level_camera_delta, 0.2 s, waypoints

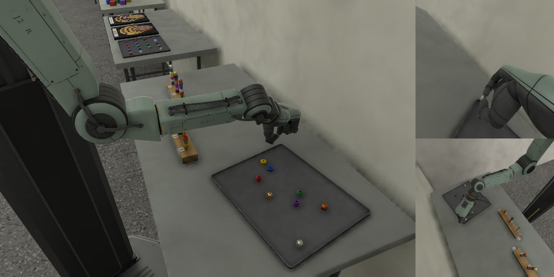R 208 542 705, 14 98 13, 72 -19 66, 2, tips 22 39 129, 25 67 131, 8 53 78, -13 50 69. Base. Camera 594, -2 61 79, 100 3 0

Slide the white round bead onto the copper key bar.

R468467498500505500498t501505498i501495498m500500500r500500500 B500500500
